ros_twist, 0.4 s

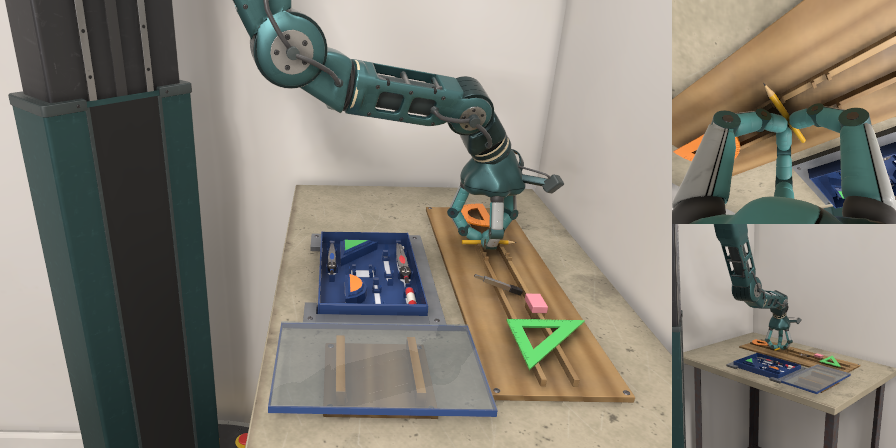R 334 376 10, 0 0 -100, -32 -95 0, 6, tips 0 -5 137, 14 8 137, -10 6 139. Base. Camera 722 -433 427, -60 69 -41, 75 66 2

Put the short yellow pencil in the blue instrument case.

twist: {linear: {x: 0.002, y: 0.000, z: 0.013}, angular: {x: 0.00, y: 0.01, z: 0.00}}
gripper: {position: 0.000}
thumb: {thumb_x: 0.000, thumb_y: 0.005, thumb_z: -0.003}
index: {index_x: -0.007, index_y: -0.005, index_z: -0.002}
middle: {middle_x: 0.008, middle_y: -0.005, middle_z: -0.005}
cmd_vel: {linear: {x: 0.000, y: 0.000}, angular: {z: 0.000}}
